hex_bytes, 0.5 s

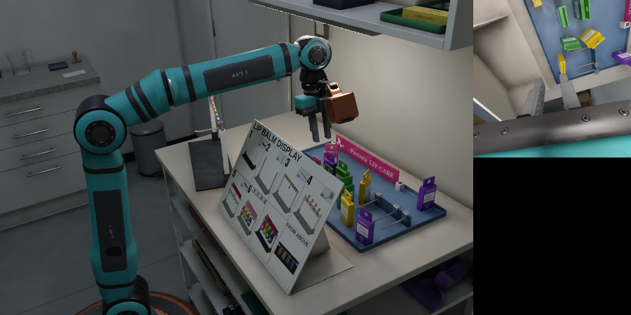R 186 553 1075, 11 98 -14, 93 -6 35, 25. Base. Camera 809, -4 49 87, 100 8 0

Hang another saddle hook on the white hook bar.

74EBD9C4980780C773C57800800800
